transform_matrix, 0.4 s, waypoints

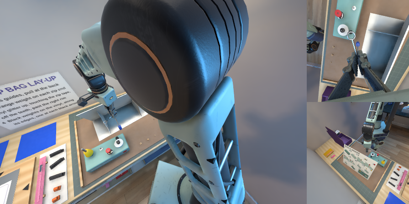R 230 457 1063, -1 0 -100, 20 98 -1, 3. Base. Camera -5 158 1525, 63 19 -75, 29 -96 0
matrix: -0.979 0.204 -0.006 0.230 0.204 0.979 -0.005 0.457 0.005 -0.006 -1.000 1.063; gripper: 0.003
base: 0.000 0.000 0.000

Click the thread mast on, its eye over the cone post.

matrix: -0.875 0.485 -0.004 0.145 0.485 0.875 0.000 0.490 0.004 -0.003 -1.000 1.069; gripper: 0.000
